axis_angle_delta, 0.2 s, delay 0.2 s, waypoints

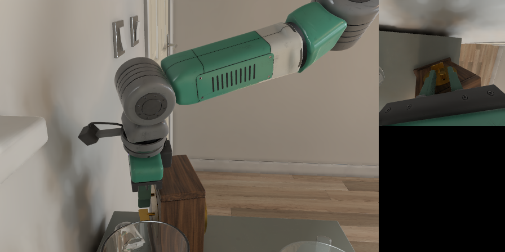R 441 298 963, 8 -33 -94, 23 -91 34, 29. Camera 353 838 1300, 1 -93 -36, -100 -2 2

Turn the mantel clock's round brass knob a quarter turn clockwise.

position: 0.1 -0.1 -0.5; rotation: 0.49 -0.61 -0.62 0.3
